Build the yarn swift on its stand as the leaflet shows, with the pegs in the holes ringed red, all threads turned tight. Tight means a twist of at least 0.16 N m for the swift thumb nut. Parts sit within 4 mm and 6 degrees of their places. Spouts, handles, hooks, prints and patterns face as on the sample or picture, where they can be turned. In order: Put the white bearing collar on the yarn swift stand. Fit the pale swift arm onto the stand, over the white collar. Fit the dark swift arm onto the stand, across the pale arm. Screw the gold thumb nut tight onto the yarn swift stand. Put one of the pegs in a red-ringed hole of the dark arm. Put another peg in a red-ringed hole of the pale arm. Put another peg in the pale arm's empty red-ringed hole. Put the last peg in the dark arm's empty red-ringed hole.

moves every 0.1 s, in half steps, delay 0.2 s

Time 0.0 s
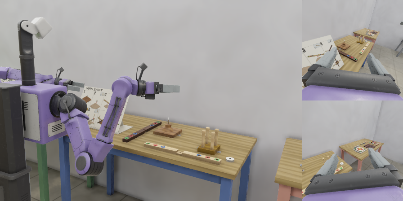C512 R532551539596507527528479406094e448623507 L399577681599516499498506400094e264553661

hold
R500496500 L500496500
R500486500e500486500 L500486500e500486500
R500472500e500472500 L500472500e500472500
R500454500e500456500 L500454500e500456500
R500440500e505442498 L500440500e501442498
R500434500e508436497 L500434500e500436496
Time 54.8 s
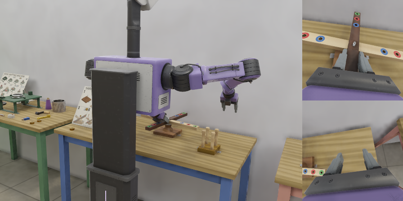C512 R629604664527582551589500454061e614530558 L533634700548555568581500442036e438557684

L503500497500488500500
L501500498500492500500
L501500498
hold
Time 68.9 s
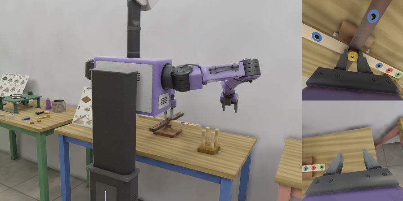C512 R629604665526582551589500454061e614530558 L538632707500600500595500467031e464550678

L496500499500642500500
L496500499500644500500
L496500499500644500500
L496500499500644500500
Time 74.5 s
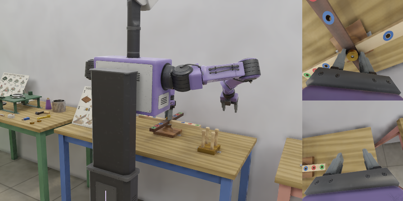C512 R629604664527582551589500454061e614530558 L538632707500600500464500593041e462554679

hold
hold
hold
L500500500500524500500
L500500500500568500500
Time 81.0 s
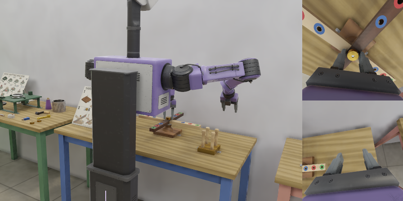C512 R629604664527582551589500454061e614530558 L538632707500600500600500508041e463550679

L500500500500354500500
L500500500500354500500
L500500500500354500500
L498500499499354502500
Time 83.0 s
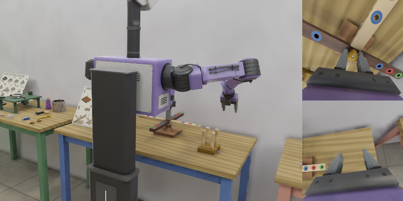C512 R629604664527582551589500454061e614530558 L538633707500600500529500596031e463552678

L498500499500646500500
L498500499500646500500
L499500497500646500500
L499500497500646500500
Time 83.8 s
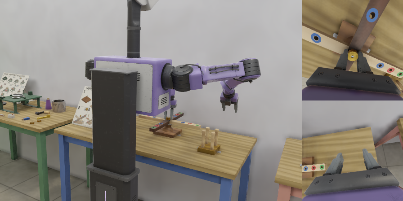C512 R629604665526582551589500454061e614530558 L538633707500600500593500464031e464550678

L496500499498646499500
L496500499500646500500
L496500499500646500500
L496500499500646500500
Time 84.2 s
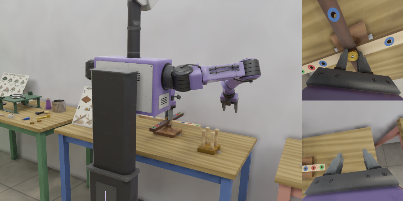C512 R629604664526582551589500454061e614530558 L538633707500600500537500407030e464549678

L496500499500646500500
L496500500500646500500
L496500500500646500500
L496500500500646500500
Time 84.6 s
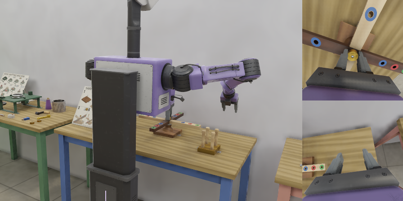C512 R629604664526582551589500454061e614530558 L538633707500600500457500410030e464548678

L497500501500646500500
L497500501500646500500
L497500501500646500500
L497500501500646500500
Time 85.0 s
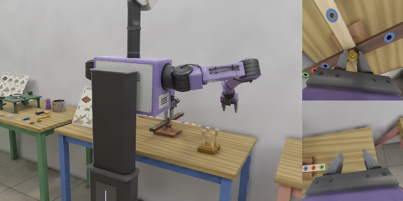C512 R629604664526582551589500454061e614530558 L538633707500600500405500470030e465547678

L497500501500638500500
L497500501500600500500
hold
hold
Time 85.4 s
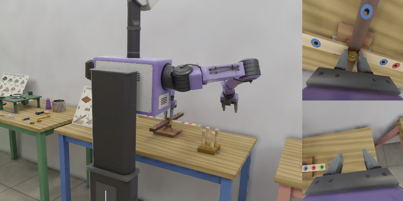C512 R629604664526582551589500454061e614530558 L538633707500600500412500548030e465547678

hold
hold
hold
L497500501500500500511
hold
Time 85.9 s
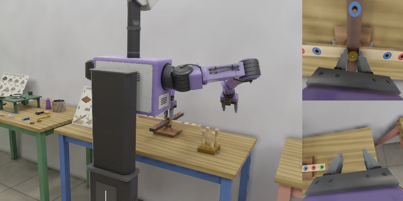C512 R629604664526582551589500454061e614530558 L538633707500600500420500560030e465547678

hold
hold
L501500498500476500500
L503500499500432500500
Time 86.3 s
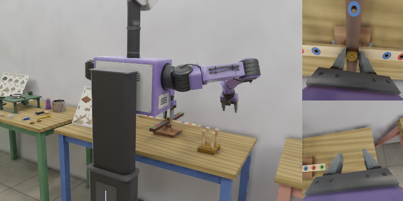C512 R629604665527582551589500454061e614530558 L537633707500600500420500560041e465547678

L501500498500392500500
L500500500500368500500
L500498500500358500500
L500498500500354500500
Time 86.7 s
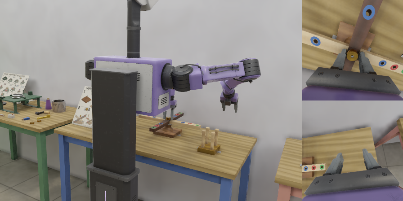C512 R629604664526582551589500454061e614530558 L538633707500600500403500526041e465547678

L500498500500354500500
L500500500500354500500
L500500500500354500500
L500500500500354500500
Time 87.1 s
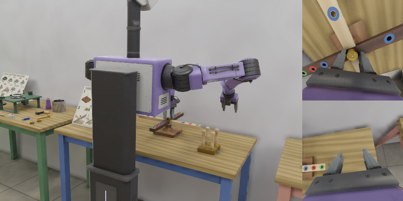C512 R629604664527582551589500454061e614530558 L538633707500600500415500448041e465547678

L500500500500354500500
L500500500500354500500
L500500500500354500500
L498500499500354500500
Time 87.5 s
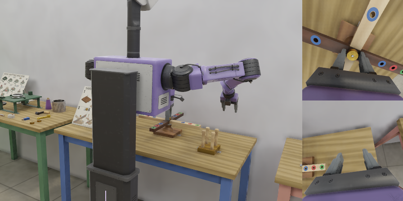C512 R629604664527582551589500454061e614530558 L538633707500600500481500402041e464548678

L498500499500354500500
L498500499500354500500
L500500500500354500500
L500500500499356502500
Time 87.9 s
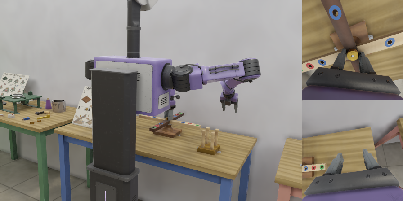C512 R629604664527582551589500454061e614530558 L538633707500600500559500419041e464549678

L500500500500356500500
L500500500500354500500
L500500500500354500500
L500500500500354500500
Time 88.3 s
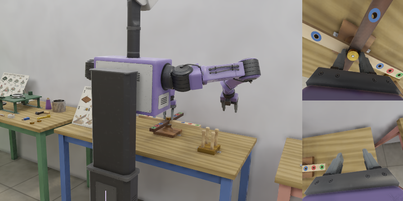C512 R629604664526582551589500454061e614530558 L538633707500600500599500487041e464550678

L500500500500354500500
L500498500500354500500
L500500500500354500500
L498500499500354500500
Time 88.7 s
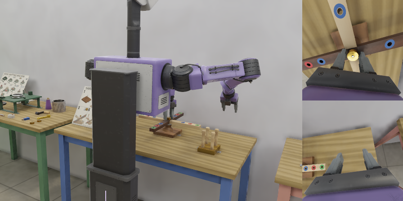C512 R629604664527582551589500454061e614530558 L538633707500600500576500564041e463551678

L498500499500354500500
L498500499500354500500
L500500500500380500500
L500500500500422500500
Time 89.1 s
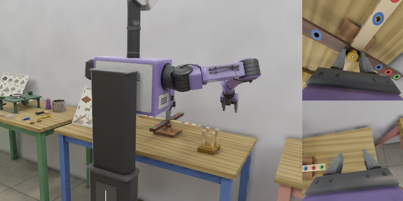C512 R629604664527582551589500454061e614530558 L537633707500600500505500600041e462553678

L500500500
hold
L500500500498498499460
hold
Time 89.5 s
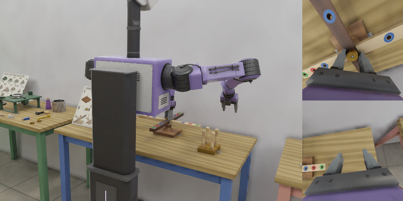C512 R629604664527582551589500454061e614530558 L538633707500600500462500592041e462554678

hold
hold
L500500500500524500500
L500500500500568500500
L500500500500610500500
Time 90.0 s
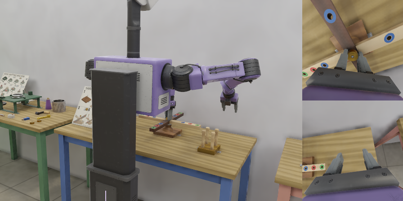C512 R629604664527582551589500454061e614530558 L538633707500600500461500592030e462554678

L500500500500634500500
L500500500500642500500
L500500500500644500500
L500500500500646500500
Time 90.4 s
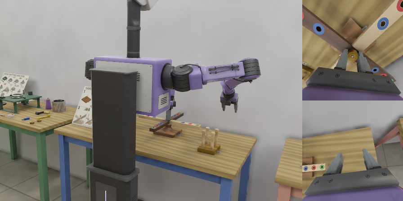C512 R629604664527582551589500454061e614530558 L538633707500600500509500600030e463553678

L498500499500646500500
L499500497500646500500
L499500497500646500500
L499500497500646500500
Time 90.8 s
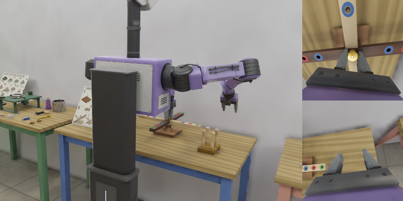C512 R629604664527582551589500454061e614530558 L538633707500600500579500562030e463551678

L499500497500646500500
L499500497500646500500
L497500497500646500500
L497500497500646500500
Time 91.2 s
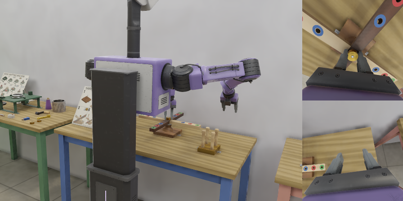C512 R629604665526582551589500454061e614530558 L538633707500600500599500484030e464550678

L496500499500646500500
L496500499500646500500
L496500499500646500500
L496500499500646500500
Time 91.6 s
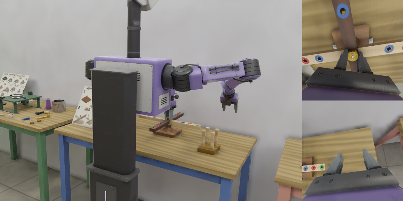C512 R629604665526582551589500454061e614530558 L538633707500600500555500417030e464549678

L496500499500646500500
L496500500500646500500
L496500500500646500500
L496500500500646500500
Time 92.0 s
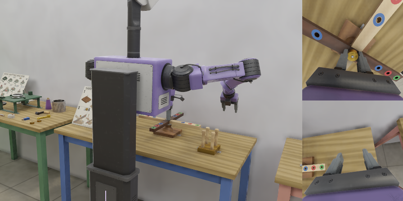C512 R629604664526582551589500454061e614530558 L538633707500600500477500403030e464548678

L496500500500646500500
L496500500500646500500
L497500501500646500500
L497500501500646500500
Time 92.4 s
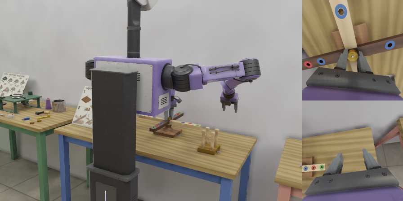C512 R629604664526582551589500454061e614530558 L538633707500600500413500451030e465548678

L497500501500646500500
L497500501500620500500
L497500501500576500500
L499500502500536500500
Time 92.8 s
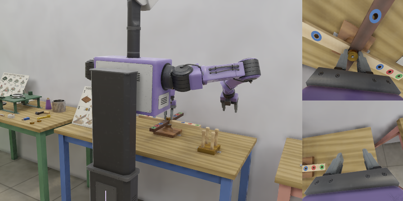C512 R629604664526582551589500454061e614530558 L538633707500600500405500531030e465547678

hold
hold
hold
L499498502500500500511
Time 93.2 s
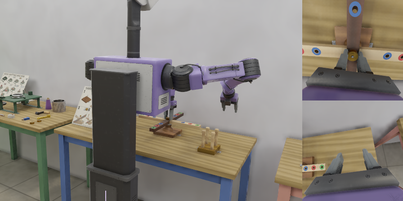C512 R629604664526582551589500454061e614530558 L538633707500600500420500560030e465547678

hold
hold
hold
L499500497500494500500
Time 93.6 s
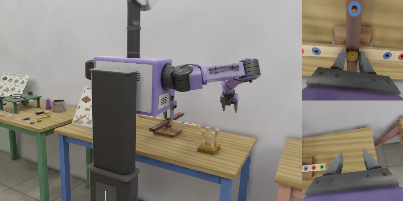C512 R629604664526582551589500454061e614530558 L538633707500600500420500561041e465547678

L499500497500458500500
L500500500500416500500
L500500500500384500500
L500500500500370500500
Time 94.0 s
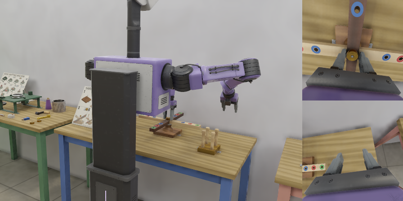C512 R629604664527582551589500454061e614530558 L538633707500600500414500551041e465547678

L500500500502366501500
L500500500502364501500
L500500500500364500500
L500500500500364500500
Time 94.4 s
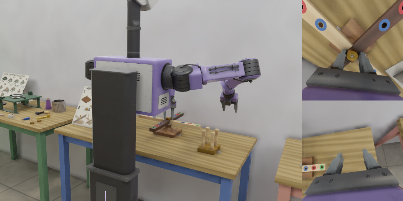C512 R629604664527582551589500454061e614530558 L538633707500600500402500482041e465547678

L500500500500364500500
L500500500500362500500
L500500500500362500500
L498500499500364500500
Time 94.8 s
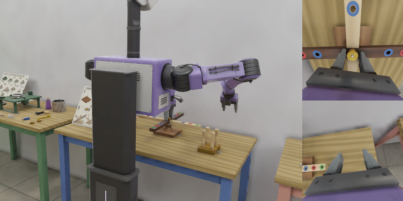C512 R629604664527582551589500454061e614530558 L538633707500600500442500419041e465548678

L498500499500364500500
L498500499500364500500
L500500500500364500500
L500500500500364500500
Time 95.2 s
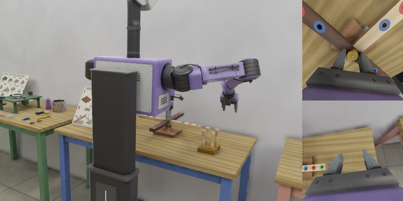C512 R629604664527582551589500454061e614530558 L538633707500600500515500401041e464549678

L500500500500364500500
L500498500500364500500
L500500500499364502500
L500500500499362502500
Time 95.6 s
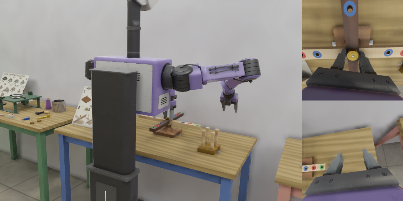C512 R629604664526582551589500454061e614530558 L538633707500600500580500440041e464550678

L500500500499362502500
L500500500502364501500
L498500499502364501500
L498500499500364500500
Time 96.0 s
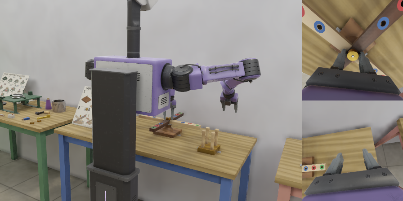C512 R629604664527582551589500454061e614530558 L538633707500600500599500513041e464551678

L500498500500364500500
L500500500500370500500
L500500500500406500500
hold
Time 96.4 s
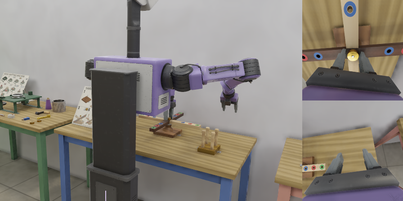C512 R629604664527582551589500454061e614530558 L538633707500600500563500578041e463552678

L500500500500480500500
L500500500500494500460
hold
hold
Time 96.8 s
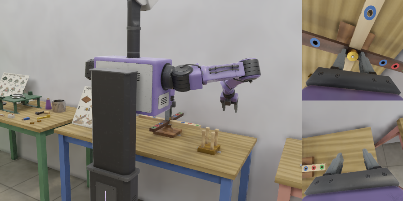C512 R629604664527582551589500454061e614530558 L538633707500600500535500594041e463552678

hold
L498500499500508500500
L498500499500542500500
L498500499500582500500
L498500499500614500500
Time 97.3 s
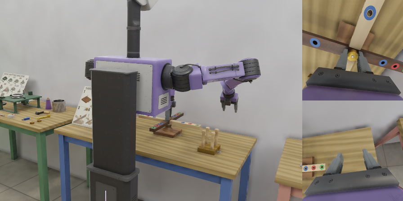C512 R629604664527582551589500454061e614530558 L538633707500600500537500593031e463552678

L498500499500628500500
L499500497500634500500
L499500497500634500500
L499500497500634500500
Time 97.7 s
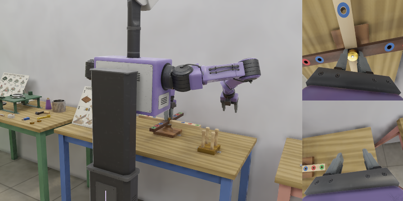C512 R629604664526582551589500454061e614530558 L538633707500600500583500555031e463551678

L499500497500634500500
L499500497500634500500
L497500497500634500500
L496500499500634500500
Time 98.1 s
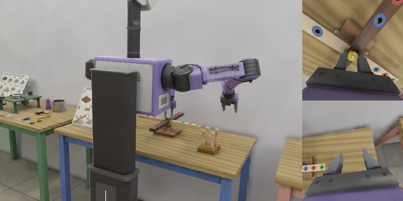C512 R629604665526582551589500454061e614530558 L538633707500600500599500483031e464550678

L496500499500634500500
L496500499500636500500
L496500499500630500500
L496500499500606500500
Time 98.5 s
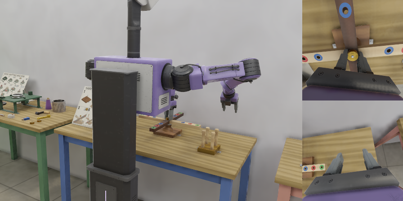C512 R629604664526582551589500454061e614530558 L538633707500600500560500420031e464549678

L496500499500576500500
L496500499500548500500
L496500499500530500500
L498500499500518500500
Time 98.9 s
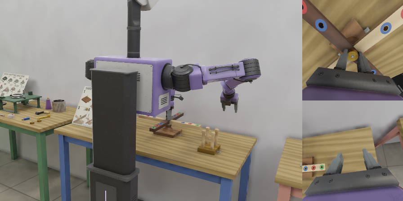C512 R629604664526582551589500454061e614530558 L538633707500600500509500400031e464549678

hold
L500500500500506500500
hold
hold
